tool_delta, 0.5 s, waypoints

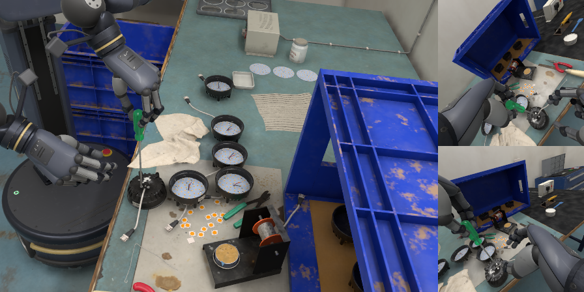R -181 576 569, 63 63 46, 61 -3 -79, 36, tips 15 22 124, 24 72 125, 6 72 125, -10 40 66, -21 39 60. L -116 499 621, 1 100 1, -92 0 39, 10, tips 14 -36 123, 24 -60 125, 5 -60 124, -10 -43 56, -22 -41 51. Camera 743, 6 67 74, 100 -9 0

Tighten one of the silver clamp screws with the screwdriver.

R536499512499542503497t500502500i499498500m500499500r500500500l500500499 L500499505499500500490t507473488i497517493m500514494r500500500l501501501
